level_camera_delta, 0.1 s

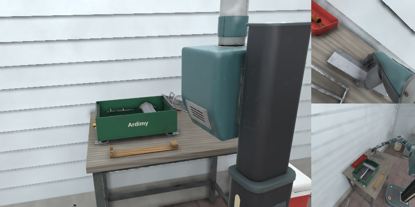R 325 489 1352, -7 100 0, -24 -1 97, 51, tips 15 12 124, 21 78 125, 4 78 125, -13 78 122, -27 74 109. Base. Camera 1284, -1 32 95, 100 3 0

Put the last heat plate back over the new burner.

R501498499499500500485t501521497i500489499m500491498r500499500l500500500 B500500500
